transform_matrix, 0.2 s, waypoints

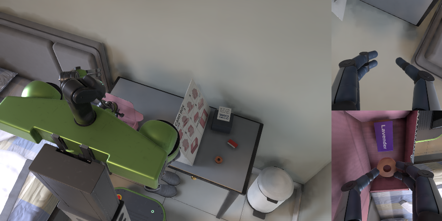R 428 215 106, 0 0 -100, -100 5 0, 32, tips 0 -25 145, 12 27 147, -12 22 146. L 533 338 388, 80 -33 -50, 10 90 -43, 40, tips 0 29 145, 12 -28 147, -12 -28 146. Base. Camera -331 -396 1633, 51 19 -84, 36 -93 1
right matrix: -0.055 -0.999 -0.002 0.428 -0.999 0.055 0.001 0.215 -0.001 0.002 -1.000 0.106; gripper: 0.032; thumb: 0.000 -0.025 0.145; index: 0.012 0.027 0.147; middle: -0.012 0.022 0.146
left matrix: -0.592 0.101 0.799 0.533 -0.295 0.896 -0.332 0.338 -0.750 -0.433 -0.501 0.388; gripper: 0.040; thumb: 0.000 0.029 0.145; index: 0.012 -0.028 0.147; middle: -0.012 -0.028 0.146
base: 0.000 0.000 0.000

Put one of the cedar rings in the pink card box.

right matrix: -0.055 -0.998 -0.002 0.429 -0.999 0.055 0.001 0.214 -0.001 0.002 -1.000 0.080; gripper: 0.017; thumb: 0.000 -0.014 0.142; index: 0.012 0.015 0.144; middle: -0.012 0.015 0.144
left matrix: -0.592 0.101 0.799 0.533 -0.295 0.896 -0.332 0.338 -0.750 -0.432 -0.501 0.388; index: 0.012 -0.027 0.147
